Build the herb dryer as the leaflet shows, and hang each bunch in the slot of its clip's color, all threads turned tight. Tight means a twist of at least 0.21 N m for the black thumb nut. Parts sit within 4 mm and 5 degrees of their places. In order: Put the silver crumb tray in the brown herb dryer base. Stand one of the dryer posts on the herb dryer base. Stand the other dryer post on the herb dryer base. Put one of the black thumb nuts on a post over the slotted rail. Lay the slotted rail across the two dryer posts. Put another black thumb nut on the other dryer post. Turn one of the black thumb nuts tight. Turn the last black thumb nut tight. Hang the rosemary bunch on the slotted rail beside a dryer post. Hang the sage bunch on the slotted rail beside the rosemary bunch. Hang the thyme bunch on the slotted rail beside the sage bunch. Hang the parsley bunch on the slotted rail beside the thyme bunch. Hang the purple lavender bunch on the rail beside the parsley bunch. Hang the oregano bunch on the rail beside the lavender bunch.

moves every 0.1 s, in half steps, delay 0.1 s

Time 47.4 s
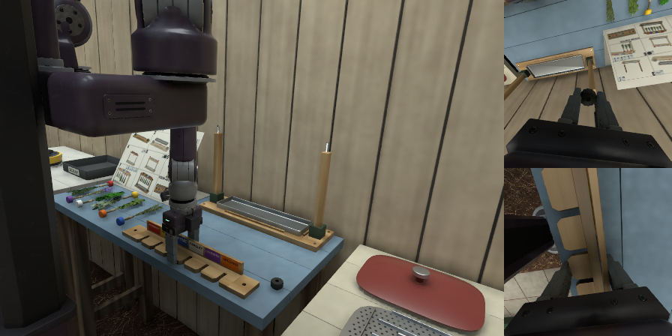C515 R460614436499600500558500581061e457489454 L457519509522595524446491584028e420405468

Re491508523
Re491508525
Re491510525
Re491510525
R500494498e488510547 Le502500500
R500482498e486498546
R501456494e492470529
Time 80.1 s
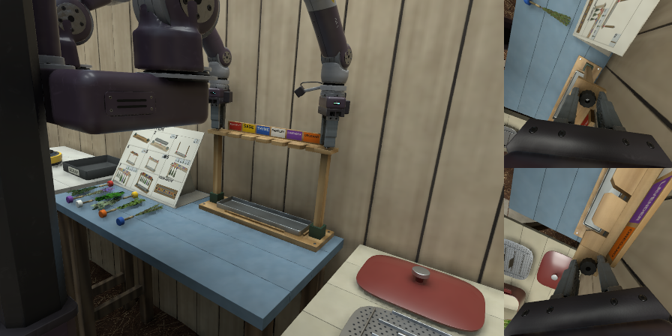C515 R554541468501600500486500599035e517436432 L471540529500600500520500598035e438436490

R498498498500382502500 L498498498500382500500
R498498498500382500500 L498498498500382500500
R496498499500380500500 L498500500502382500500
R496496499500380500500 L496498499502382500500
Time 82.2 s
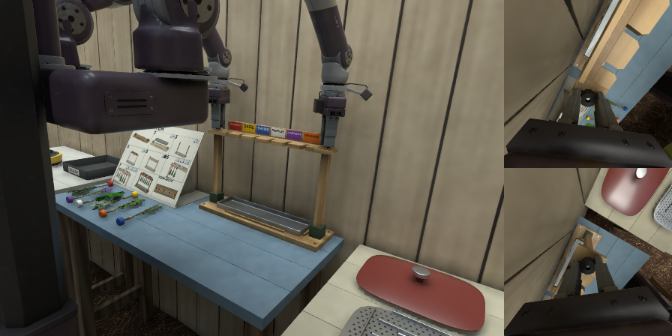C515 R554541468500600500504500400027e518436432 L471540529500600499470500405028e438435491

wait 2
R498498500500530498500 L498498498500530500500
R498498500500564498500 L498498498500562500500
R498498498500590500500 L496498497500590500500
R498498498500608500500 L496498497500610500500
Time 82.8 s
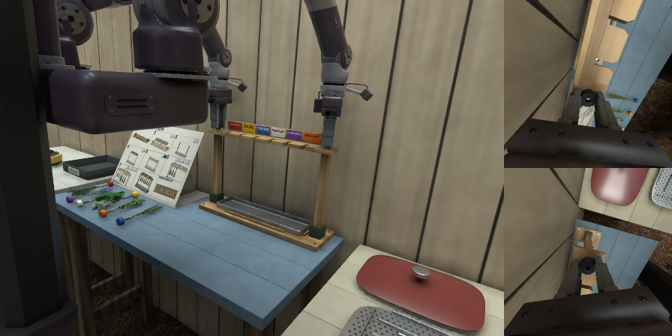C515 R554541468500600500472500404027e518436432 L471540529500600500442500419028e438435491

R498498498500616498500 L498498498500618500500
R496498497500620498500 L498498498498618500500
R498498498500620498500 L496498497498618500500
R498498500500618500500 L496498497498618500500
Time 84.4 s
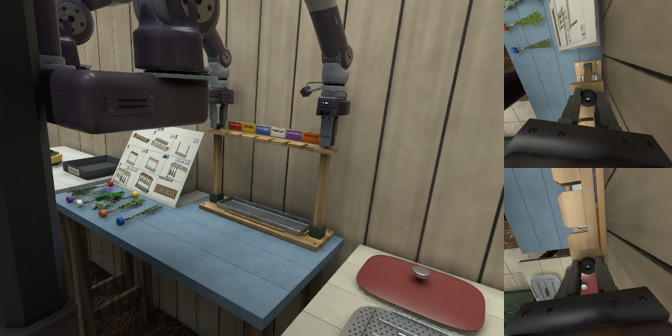C515 R554542468500600500562500578027e518436431 L472541529500600500585500552028e438435490

R496498497498542500507 L496498497500542500507
hold
R498498500500502500500
R498498500500496500500 L498500498500494500500
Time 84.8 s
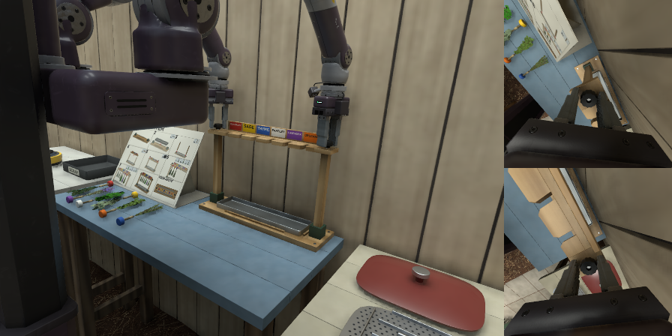C515 R554542468500600500581500559034e517436432 L471541529500600500596500528035e438435490

R498498498500470500500 L498500498500470500500
R498498498500440500500 L498498498500440500500
R498498498500412500500 L498498500500412500500
R498498500500390500500 L498498500500392502500
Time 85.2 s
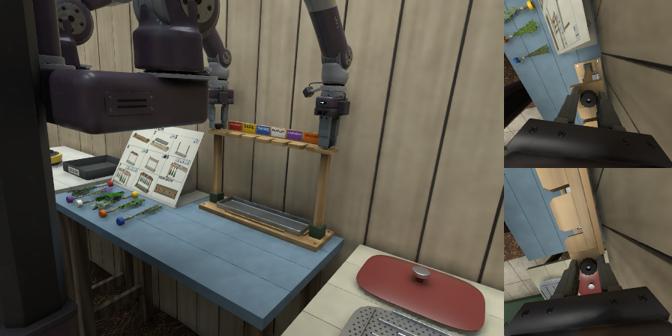C515 R554542468500600500559500581034e518436432 L471541529500600500583500556035e438435490

R498498500500382500500 L498498498500382502500
R498498500500382500500 L498498498500382500500
R498498498500382500500 L498498500500382500500
R496498497500380500500 L498498500500380500500
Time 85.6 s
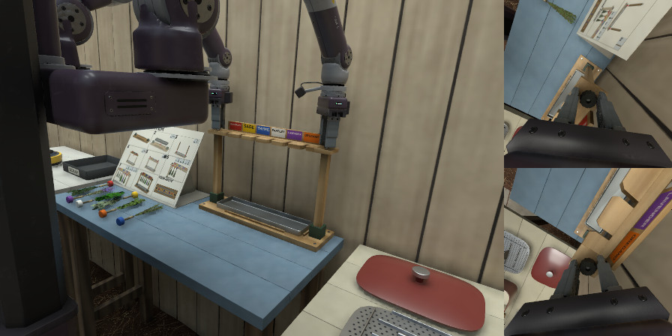C515 R554542468501600500475500597034e517436432 L471541529500600499510501600035e438435490

R496496497500380500500e505498505 L498498500502382500500e502506502
R498496500500382500500 L498498498502382500500
R498498500498382500500 L498498498500380500500
R498500498498382500500 L496498497500382500500
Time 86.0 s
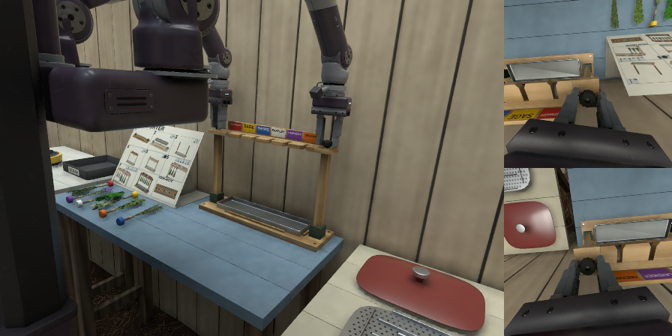C515 R554542468500600500409500541034e518435432 L472541529500600500428500570035e438435490

R498498498500382500500 L496498499500382500500
R498498498500380500500 L498498498500380500500
R496498497500380500500 L498498498500380500500
R496498499500382500500 L498498498500382500500
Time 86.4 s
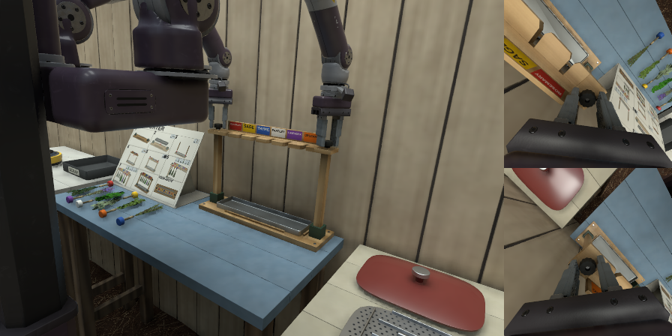C515 R554542468500600500411500454034e518435432 L472541529500600500401500487035e438436490

R498498500500382500500 L498498500500382500500
R498498500500386500500 L498498500500386500500
R498498498500402500500 L496498497500402500500
R498498498500424500486 L496498497502424500487
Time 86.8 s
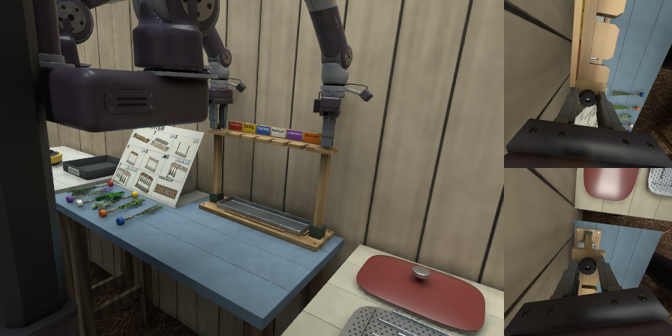C515 R554542468500600500477500403034e518436432 L472541529500600499445500417035e438436490

R498498498500456500500 L498498498502456500500
L498498498500486500500
Le506500509
R496498499500506498500 L498498500500506500500
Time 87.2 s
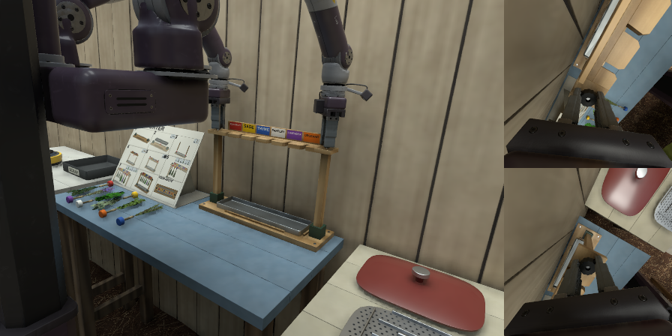C515 R554542468500600500504500400028e518436432 L471541529500600500470500405028e438436490

R498498500500530498500 L498498500500530500492
R498498498500560500490 L498498498500560500500
R498498498500588500500 L498498498500588500500
R498498498500608498500 L498498498498608500500
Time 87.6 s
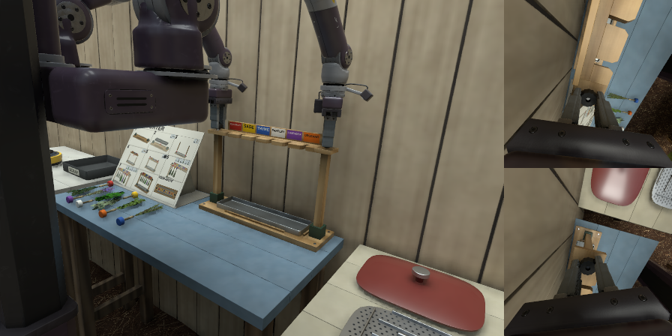C515 R554542468500600500473500404028e518436432 L472541529500600500442500419028e438435490

R498498498500618498500 L496498497498618498500
R498498498500620498500 L496498497498620498500
R498498498500618500500 L498498498500618500500
R498498500500618500500 L498498498500618500500
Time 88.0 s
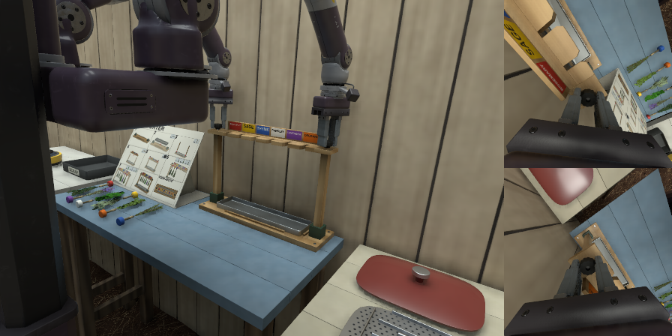C515 R554542468500600500408500460028e518436432 L471541529500600500400500493028e438435490

R498498498500618498500 L498498498498618500500
R498498498500618498500 L496498497498618500500
R498498498500618498500 L496498497498618500500
R498498498500618498500 L498498498498618500500
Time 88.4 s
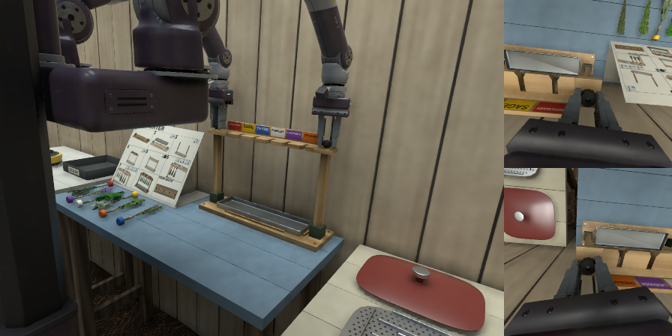C515 R554542468500600500411500546028e518436432 L471541529500600500432500573028e438435490

R498498498500618498500 L498500498498618498500
R498498498500620500500 L498500498498620498500
R498498498500620500500 L498498498498620500500
R498498498498618500500 L498498498500618500500
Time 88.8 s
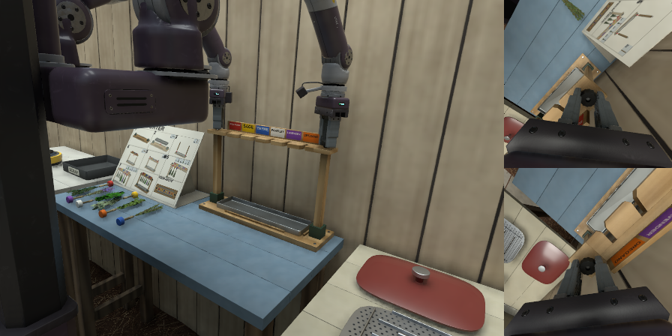C515 R554542468500600500481500598028e518436432 L472541529500600500515500599027e438435490

R498498498498618500500 L496500497498618500500
R496498497500616498500 L496498497498616500500
R496498497500598498500 L496498497498598500500
R498498498498576500510 L496500497500576500510
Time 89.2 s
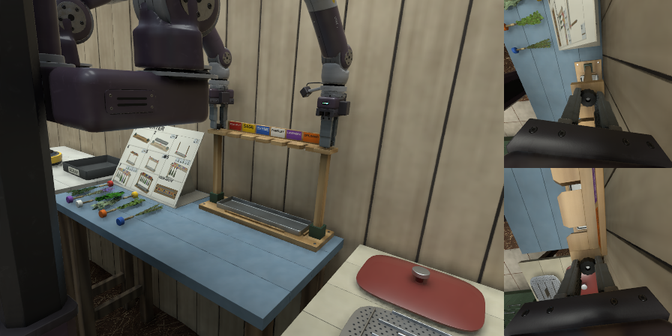C515 R554542468500600501562499578028e518436431 L472541529500600500585500553027e438436490

R498498500498544500507 L496498497500544500508
R498498500
L498498500
hold
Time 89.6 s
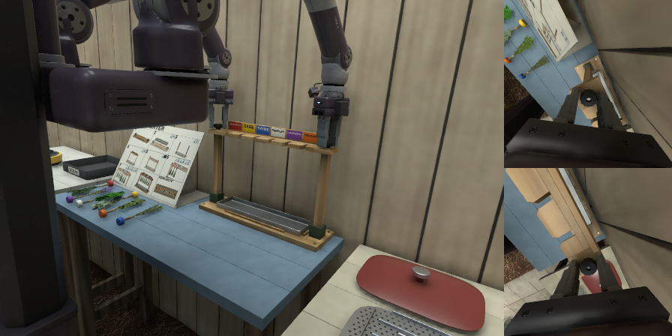C515 R554542468500600500581500559034e518436432 L471541529500600500596500528035e438435490

hold
R498498498500470500500 L498498498500470500500
R498498498500438500500 L498498498500438500500
R498498498500410500500 L498498498500410500500
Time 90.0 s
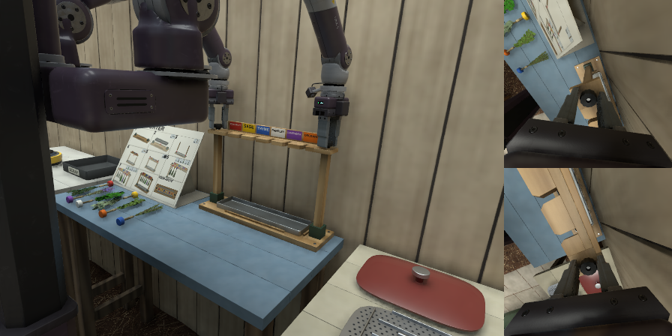C515 R554542468500600500571500571035e518436432 L471541529500600500591500542035e438436490

R496498497500390500500 L498498500500390500500
R496498499500384500500 L498498500500384500500
R498498500500382500500 L496498497500382502500
R498498500500382500500 L496498497500382502500
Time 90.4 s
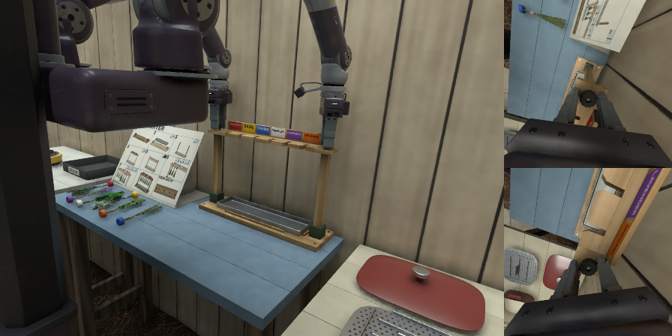C515 R554542468501600500497500600035e517436432 L471541529500600500532500595035e438436490

R498498498498382500500 L498500498500382500500
R498498498498382500500 L498498500502382500500
R498498498500382502500 L498498500500382502500
R498498498500380502500 L498498498500380500500
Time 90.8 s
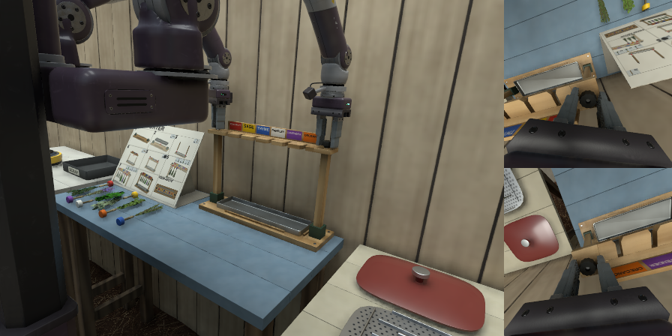C515 R554542468501600500420501561035e517436432 L471541529500600500446500584035e438436490

R498498500500380500500 L498498498500380500500
R496498499500382500500 L498498498500382500500
R496498497500382500500 L498498500500382500500
R496498497500382498500 L498498500502382500500
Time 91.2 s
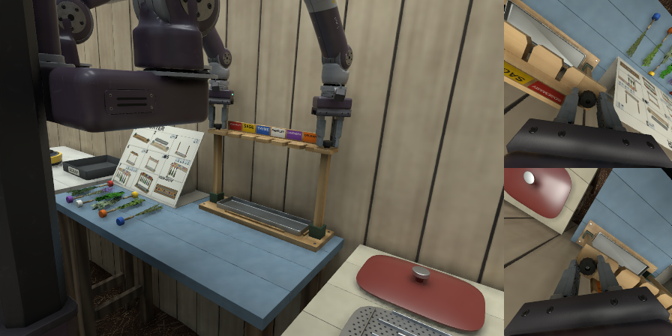C515 R554542468500600500403500476035e518436432 L471541529500600499401500510035e438436490

R498498498500382498500 L496498497500382500500
R498498500498380500500 L498498498500380500500
R498498500498384500500 L498498500500384500500
R498498498500402500500 L498498500500402500500
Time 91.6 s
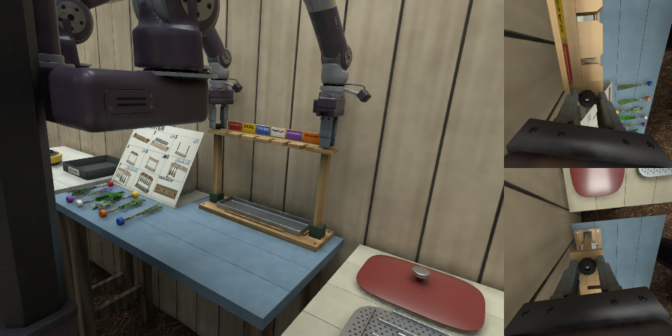C515 R554542468500600500458500409035e518436432 L471541529500600500430500429035e438436490

R498498498500424500486 L498498498500424500486
R498498498500458500500 L498498498500458500500
R496498497500486500500 L496498497502486500500
hold
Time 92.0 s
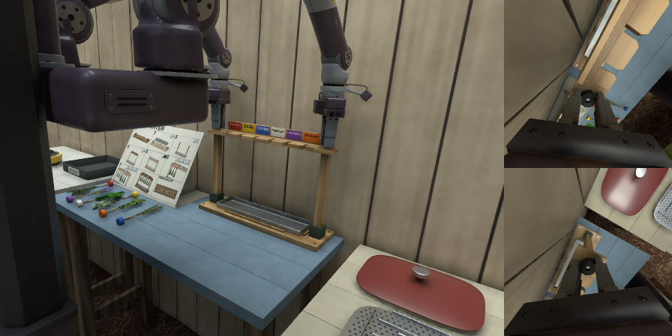C515 R554542468500600500504500400028e518436432 L472541529500600499469500405027e438436490

R498498500500506500500 L498498500500506500492
R498498500500530500500 L498498500500530500500
R498498500500560500490 L498498500500560500500
R496498497502588500500 L498498498500588500500
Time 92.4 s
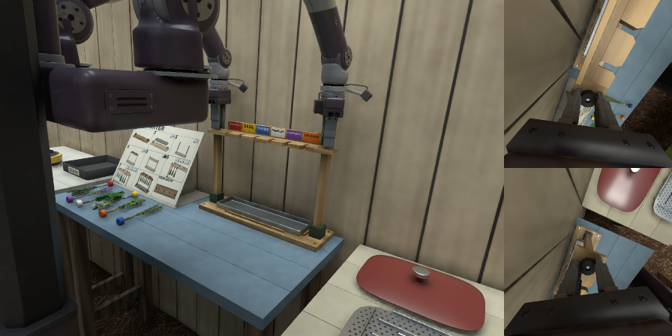C515 R554542468500600499488500401028e518436432 L471541529500600500455500411027e438436490

R496498497502608498500 L498498498500608500500
R498498500500616498500 L498498498498616500500
R498498500500618500500 L496498497498620500500
R498498500500618498500 L496498499498618500500
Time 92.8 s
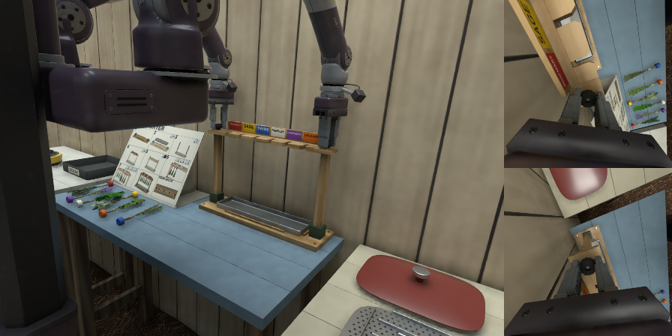C515 R554542468500600500420500440028e517436432 L472541529500600500404500471027e438436490

R498498498500620498500 L496498497500618500500
R498498498500620498500 L498498498500618500500
R500498498500618498500 L498500498498620500500
R500498498500618498500 L498500498498620500500
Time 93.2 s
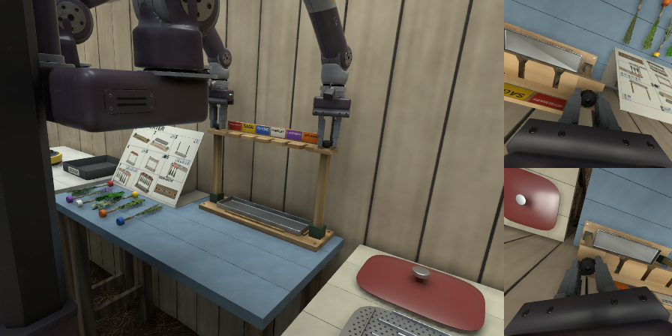C515 R554542468500600500403500525028e517436432 L471541529500600500417500556027e438436490

R498498498500618498500 L498498498498618498500
R498498498500620498500 L498498498498618500500
R498498498500618498500 L496498497498618500500
R498498498500618498500 L496498497498620500500
